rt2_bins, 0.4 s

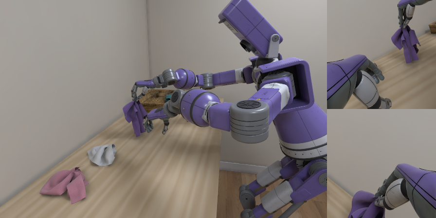R 725 -22 1030, 51 9 -85, 84 14 52, 0, tips 15 37 126, 22 51 126, 5 50 127, -12 47 122. L 534 198 956, 14 -27 -95, -97 14 -19, 45, tips 15 -17 125, 21 -77 126, 4 -77 125, -13 -77 121. Base. Camera 264 1041 1333, 26 -92 -30, -96 -27 -3

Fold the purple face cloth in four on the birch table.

0 96 128 170 127 132 128 255 128 128 128 128 128 128 128 128 128 128 128 128 124 128 129 101 132 136 134 128 128 128 128 128 128 128 128 128 128 128 128 128 128 128
